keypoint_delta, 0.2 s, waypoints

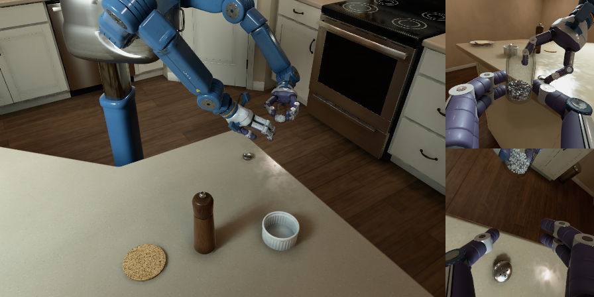R 124 667 943, 67 72 17, 66 -48 -58, 58, tips 0 -38 145, 12 37 147, -12 37 146. L 196 645 1039, -23 10 -97, -97 0 24, 31, tips 0 24 144, 12 -24 146, -12 -25 146. Camera 1641, 0 61 79, 100 0 0

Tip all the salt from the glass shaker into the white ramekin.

R493509519548455525524457490t500500500i500500500m500501501 L499500501515500496487500503t500467483i500526489m500528489
